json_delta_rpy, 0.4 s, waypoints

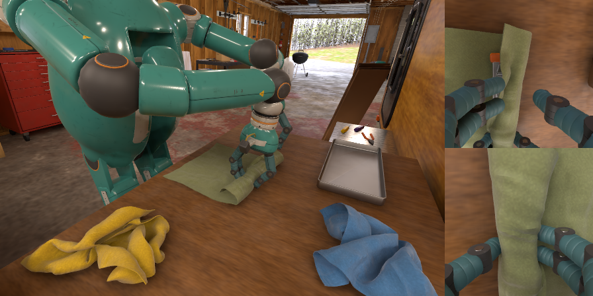R 447 -31 824, -14 0 -99, -99 -1 14, 29, tips 0 -23 146, 12 23 147, -12 22 147. L 453 83 881, 20 0 -98, 98 1 20, 27, tips 0 22 146, 12 -21 147, -12 -21 147. Base. Camera 655 -511 1138, -47 78 -41, 85 53 3

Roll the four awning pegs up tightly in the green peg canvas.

{"right": {"position": {"x": 0.4, "y": -0.2, "z": -0.8}, "grip": 0.11, "thumb": {"thumb_x": 0.0, "thumb_y": 13.4, "thumb_z": -4.3}, "index": {"index_x": 0.0, "index_y": -10.8, "index_z": -2.8}, "middle": {"middle_x": 0.0, "middle_y": -11.3, "middle_z": -3.4}}, "left": {"position": {"x": 18.8, "y": 0.0, "z": -5.7}, "rotation": {"roll": -0.5, "pitch": 8.0, "yaw": 0.1}, "grip": 0.36, "thumb": {"thumb_x": 0.0, "thumb_y": 9.5, "thumb_z": 0.0}, "index": {"index_x": 0.0, "index_y": -9.4, "index_z": 0.0}, "middle": {"middle_x": 0.0, "middle_y": -9.6, "middle_z": 0.0}}, "base": {"forward": 0.1, "left": 0.0, "turn_left": 0.0}}
